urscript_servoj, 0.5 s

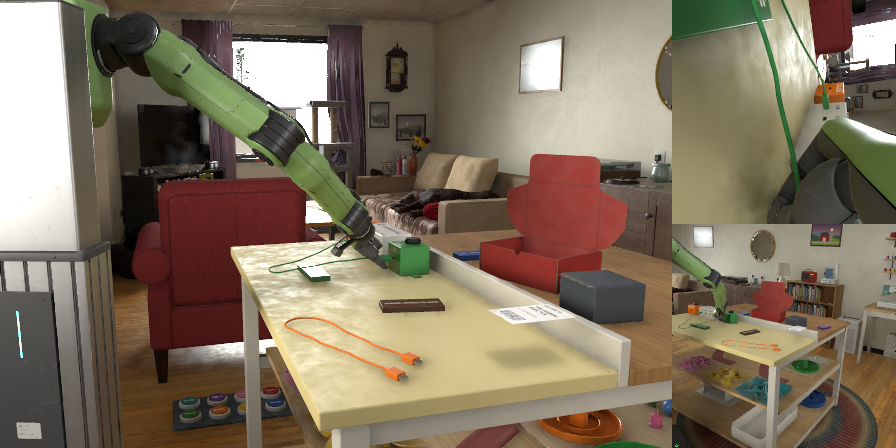R joints -24 55 60 9 7, 339 -663 26, 28 -65 -71, 93 38 1, 0, tips 17 41 123, 17 51 125, 7 45 63, -10 43 56. Torso joints 801. Base. Camera -1189 -641 387, 98 6 -17, 6 -100 -1
servoj([-0.4102, 0.9615, 1.0447, 0.1648, 0.1214])
rq_move(255)
set_thumb([0.017, 0.041, 0.123])
set_index([0.017, 0.051, 0.125])
set_middle([0.007, 0.045, 0.063])
set_ring([-0.010, 0.043, 0.056])
set_torso([0.801])
set_base([0.000, 0.000, 0.0000])

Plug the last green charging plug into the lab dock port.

servoj([-0.3969, 0.9497, 1.0302, 0.1701, 0.0990])
set_thumb([0.018, 0.061, 0.114])
set_index([0.021, 0.029, 0.114])
set_base([0.000, 0.000, -0.0004])
